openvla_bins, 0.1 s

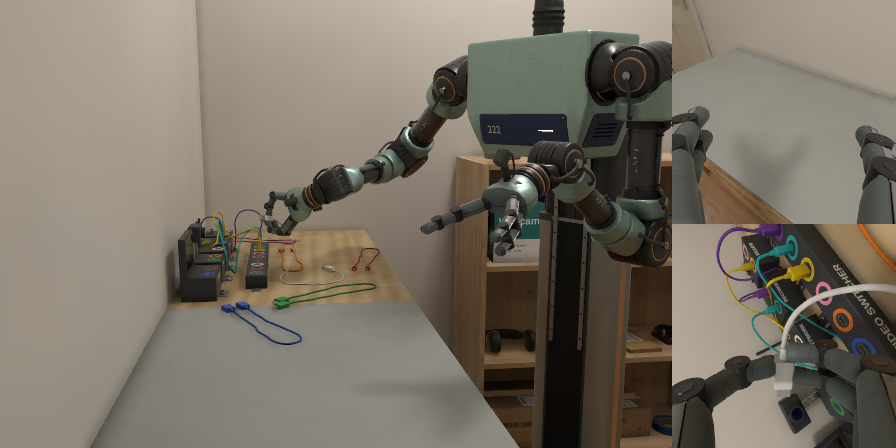R -181 -10 1782, -77 37 52, 26 93 -27, 7, tips 0 -14 129, 12 9 130, -12 13 131. L 195 15 1026, -74 51 -44, -57 -14 81, 126, tips 0 75 145, 12 -74 147, -12 -74 147. Base. Camera 1228, -1 -99 -17

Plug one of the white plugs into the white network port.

120 127 130 150 113 125 0 128 129 127 128 128 128 128 127 128 128 128 128 128 128 128 255 128 128 128 128 128 128 128 128 128 128 128 128
